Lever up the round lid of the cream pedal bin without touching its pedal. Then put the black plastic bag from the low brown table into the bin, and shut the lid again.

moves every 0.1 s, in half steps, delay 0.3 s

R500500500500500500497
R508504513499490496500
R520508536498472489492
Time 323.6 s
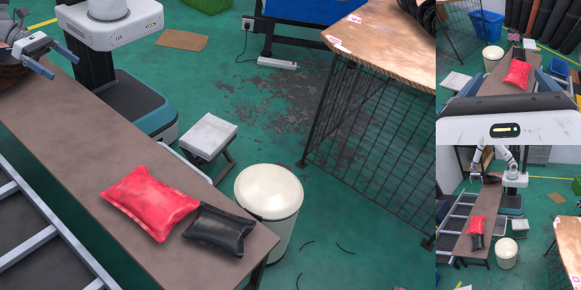C545 R400655480585542468472484405110e374553546

R538516563497450479500
R551524587497430471494
R556530602495420467500
R555530610496414465494
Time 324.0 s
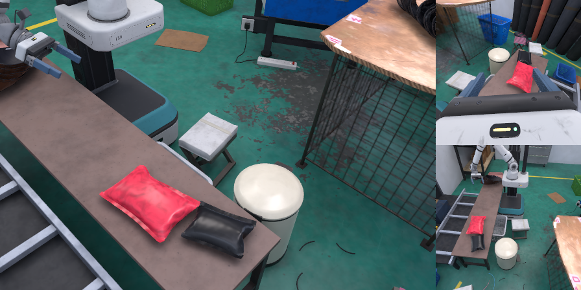C545 R403656485590537478483484403102e373555545

R553528612496412463500
R549530611496412463494
R545530607496412463500
R540528604496412463494
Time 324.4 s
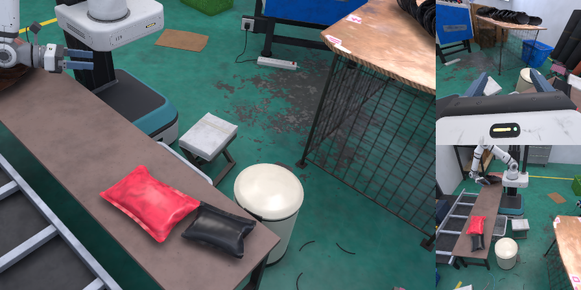C545 R413661505594516530533479408090e373568531

R537528595498414463500
R536528591498414463494
R535528583498414463500
R533526572500414464495
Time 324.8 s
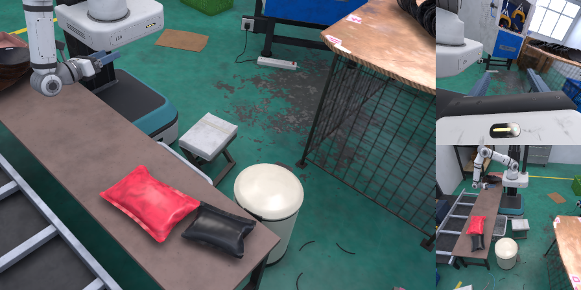C545 R422667527561496579572462443078e388582517

R535524558502414464500
R537520547506414464494
R543516535508414465500
R547512524512414465494
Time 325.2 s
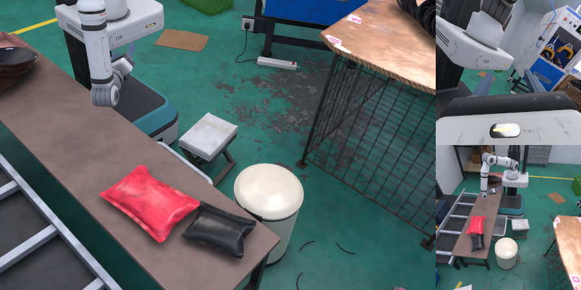C545 R429673542503488599580441490067e418590513

R555508511514414466500
R565504499515414468494
R577498488517414468500
R588494480519414473500
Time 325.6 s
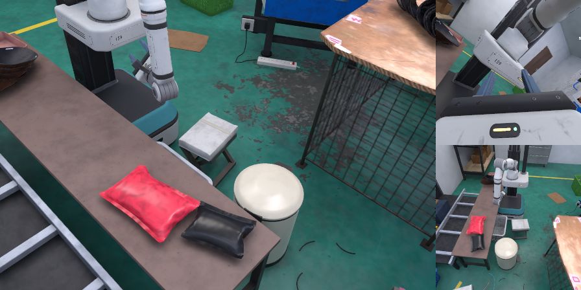C545 R438676548443489581556422529055e451594524

R598490473520418477497
R606486469521422481500
R611482466521428485500
R613478466518432489500
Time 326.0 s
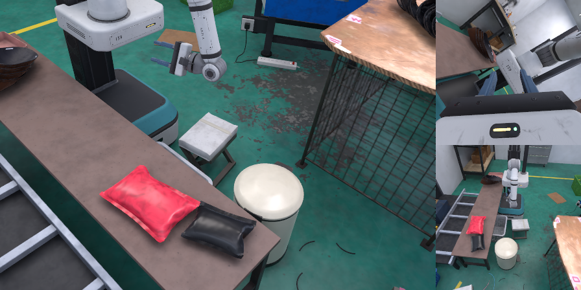C545 R455675545405498532516410540046e476592546

R613476464517438493500
R613476466517442495500
R615476464515446494500
R615476464515446496500
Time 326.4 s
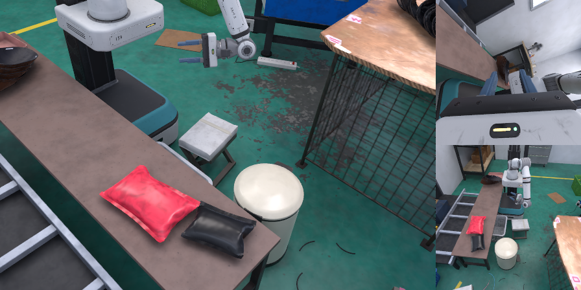C545 R477672538402506483489405528046e487590566

R617478465515448496500
R617478467514448498500
R617480465514450498500
R617480465512450498500
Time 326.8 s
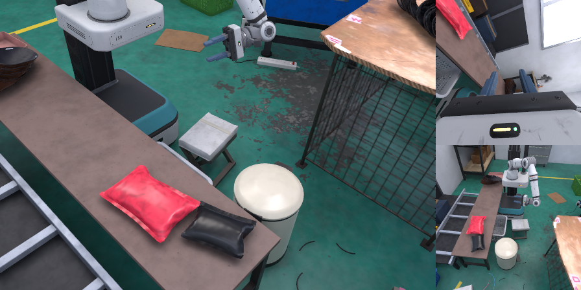C545 R501667531415513448479403510046e491590578

R620484463512450498500
R621484465512452500500
R620488463512454500500
R620492461512454500500
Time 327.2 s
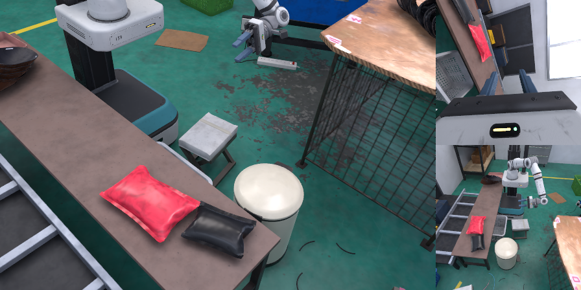C545 R526663525438520424477403493046e493590584

R618498459512456500500
R619508457512460500500
R609522453510464500500
R597538451510470500500
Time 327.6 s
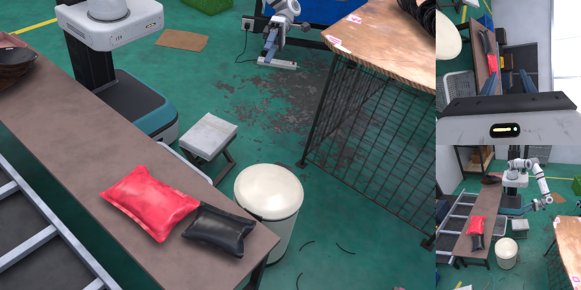C545 R551660518465527410483404478046e494593586

R568548454506478499500
R535548461504488499500
R508534473
R498518486
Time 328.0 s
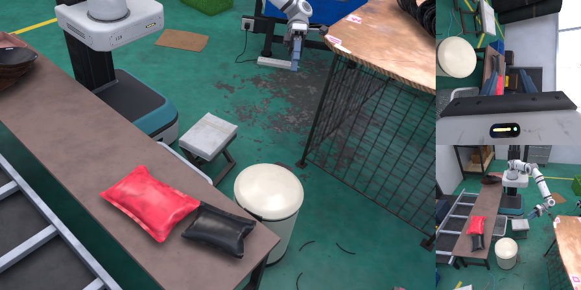C545 R572665510486534407490406468046e497603583

hold
hold
hold
hold
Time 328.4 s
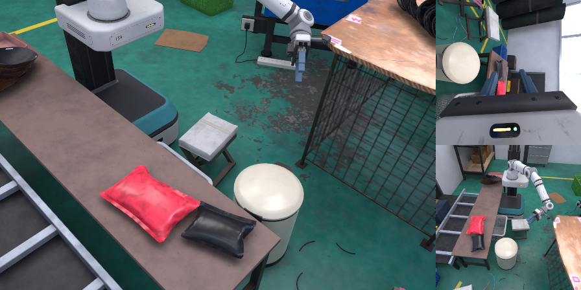C545 R575671506490534407491406466046e499611581

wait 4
R498504500
R498512500e500510500
R500522500e500522500
R500532500e500532500
R500538500e500538500
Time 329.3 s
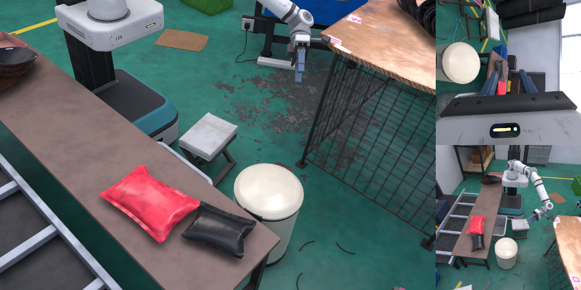C545 R575671505490535407490406466046e499611580

R500546500e500544500
R500544500e500542500
R500538500e500538500
R500532500e500534500
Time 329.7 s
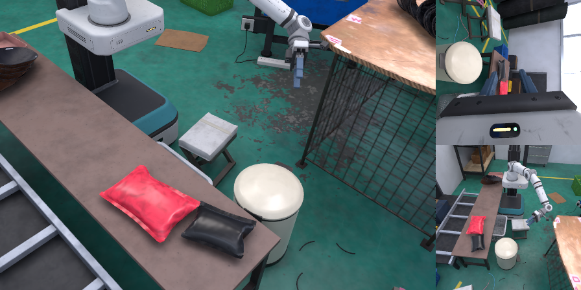C545 R575677505489535407490406466046e499617580

R500532500e500534500
R500534500e500536502
R500538500e500540502
R500542500e498542500
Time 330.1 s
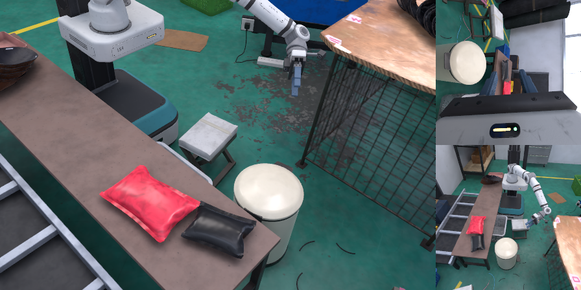C545 R575686505490535407490406466046e499625580

R500542500e498542502
R500542500e500542500
R500538500e498538500
R500538500e498538502
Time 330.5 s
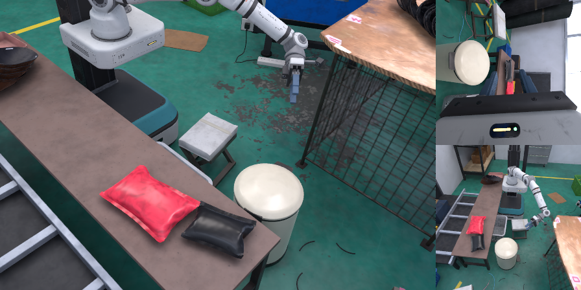C545 R575694505490535407490406466046e499633580

R500542500e498542502
R500542500e500542500
R500538500e498538500
R498536500e500536500
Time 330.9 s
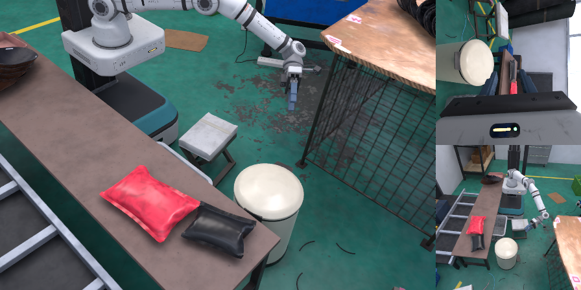C545 R575702505490535407490406466046e499642580

R498538500e500538500
R500538500e500540502
R500542500e500542500
R500538502e500538500
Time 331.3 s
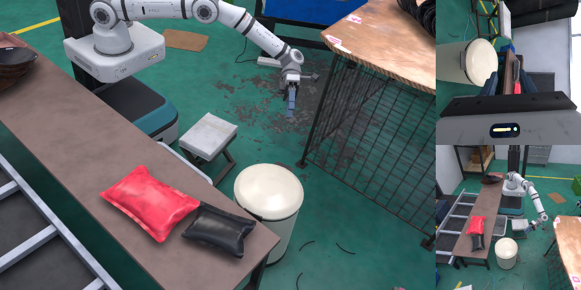C545 R575710505490535407490406466046e499650580

R500538500e500538500
R500534500e500536500
R500536500e500536500
R500536500e498536502
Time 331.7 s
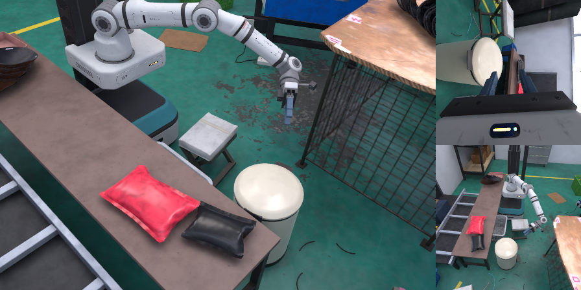C545 R575718505489535407490406466046e499658580

R500538500e500538500
R500536500e500536500
R500530500e500532500
R500530500e500532500
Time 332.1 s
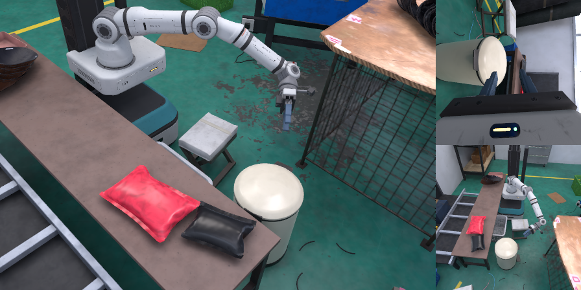C545 R575726505490535407490406466046e499665580

R500532500e498532500
R500534500e498534502
R500536500e498536500
R500532500e498534500
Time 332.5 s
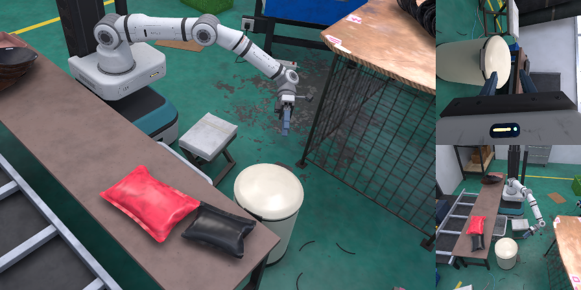C545 R575733505489535407490406466046e499672580

R500524500e496528499
R500514500
hold
hold
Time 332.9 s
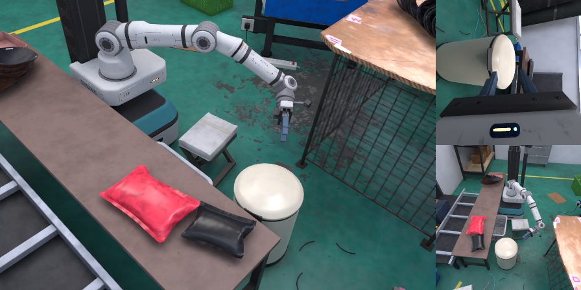C545 R575740505490535407490406466046e499680580

hold
hold
hold
R502518490500498498500
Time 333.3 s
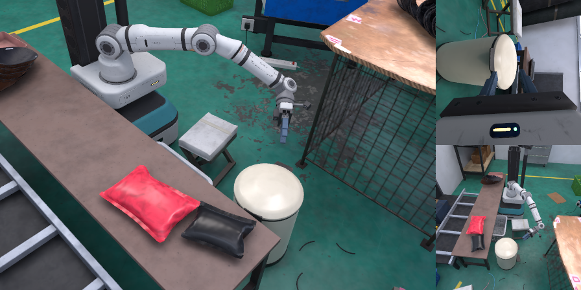C545 R575741505489535407490406466046e499682580

R504538476
R506558463498496500500
R509562457498494500500
R507556455
R505542456
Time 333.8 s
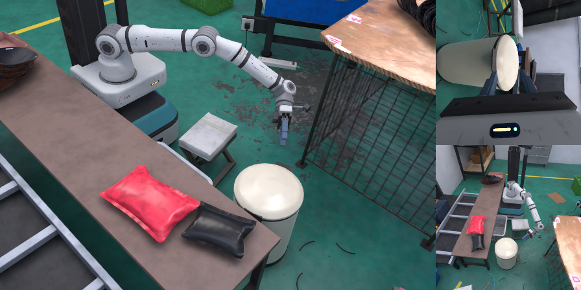C545 R575745503490535407490406466046e499685579

R501528460500498498500
R500516465
R499502471502500498500
R498492477505502497500
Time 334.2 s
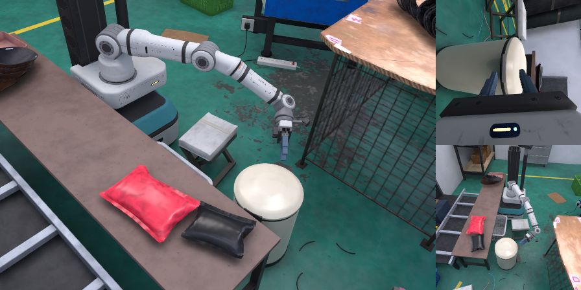C545 R576756494493534406491406466046e499698574

R498476488507502493500
R497468493510504491500
R495454495512508490500
R493444493516510488500
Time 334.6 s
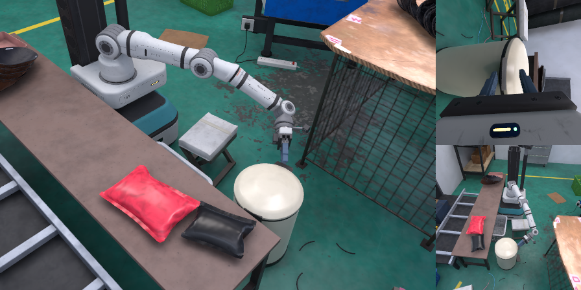C545 R576758488493536407489407465046e498702571

R488428486521514485500
R485420479523518482500
R480412472524518480500
R475410468522516477500
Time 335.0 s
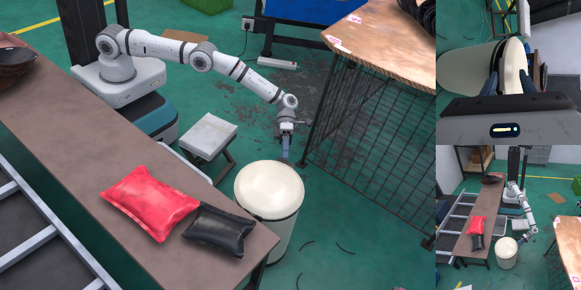C545 R575749487492544411481411458046e497693569

R470408461522516477500
R466414458520516477500
R463420451518516477500
R460422447514514474500
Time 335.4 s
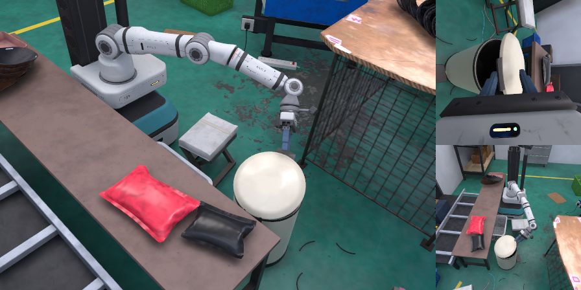C545 R571732482489559420464423448046e493681565

R457428440512514474500
R453430438510514475500
R452440433508512477500
R451444429504510478500
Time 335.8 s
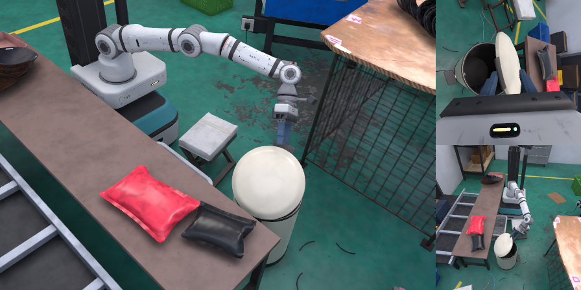C545 R564716472492571430446438444046e487670558

R448450425504510478500
R448460423504510478500
R448468423504510476500
R453478429502508476500
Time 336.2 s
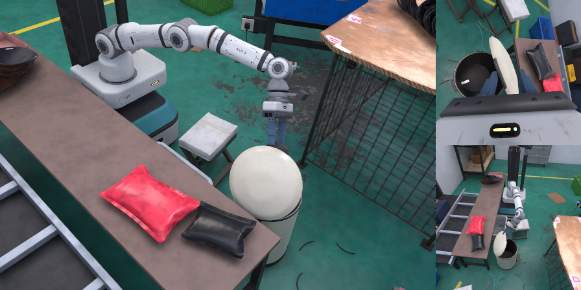C545 R554703459499575434431451446046e479662551

R461486443501506482500
R472490461500504488500
R487498480501504494500
hold
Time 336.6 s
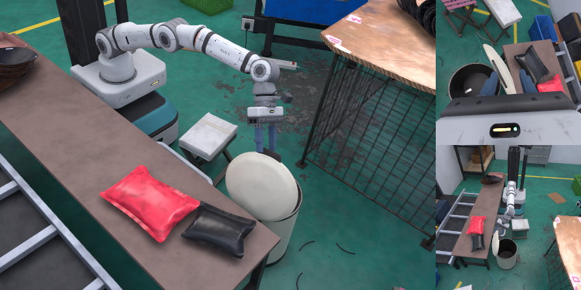C545 R544697444507577436421465450046e471658543

R502502500500500500500
hold
hold
hold
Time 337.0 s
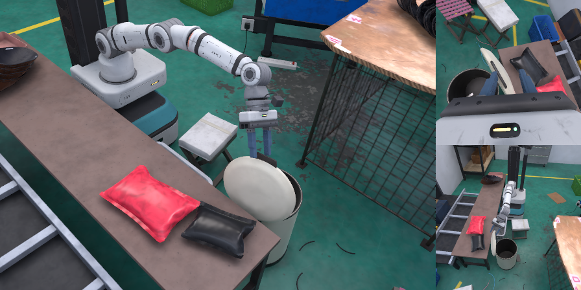C545 R540696438509577436418470452046e468658541

hold
R500498502
hold
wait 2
R503490517500500502500
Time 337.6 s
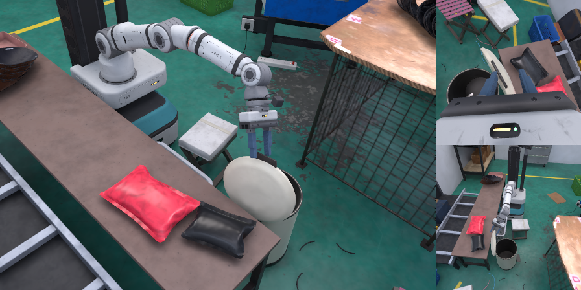C545 R540696439510576436418470451046e468657541

R507478534499498504500
R499454544500498502500
R482442538503502496505
R457448503504508487500
R439472464508514479507
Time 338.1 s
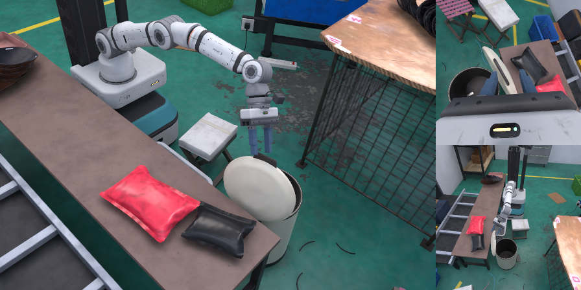C545 R541694442509576436419469451046e468654543

R428500431508516475500
R435518425508514475500
R440536423508514477500
R445548426508514479503
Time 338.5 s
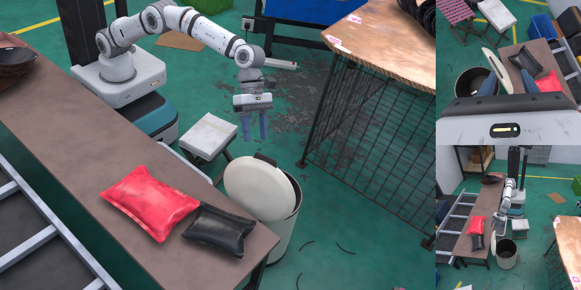C545 R536685445511577437416474453053e461643546

R449556429508514479500
R451560431508512479500
R456568434507512481500
R461574439505512483500
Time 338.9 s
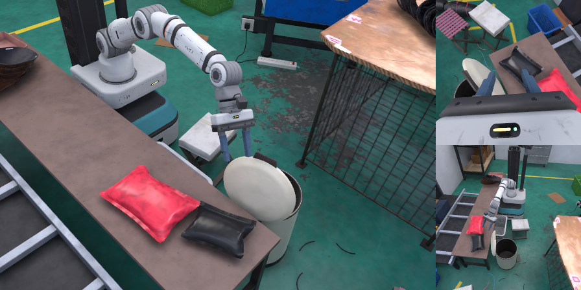C545 R521691428519578440407493463056e454646537

R474580447504508487500
R482576459502506490500
R495564471
R501544484
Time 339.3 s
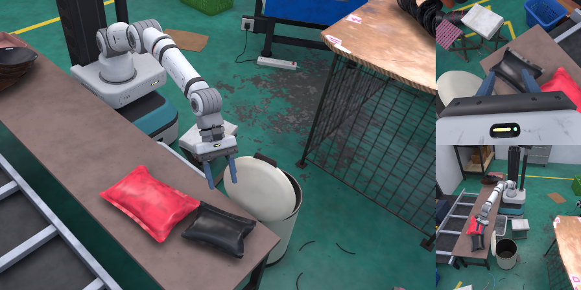C545 R512705415524578442405508471056e449654528

R503524492
hold
hold
hold
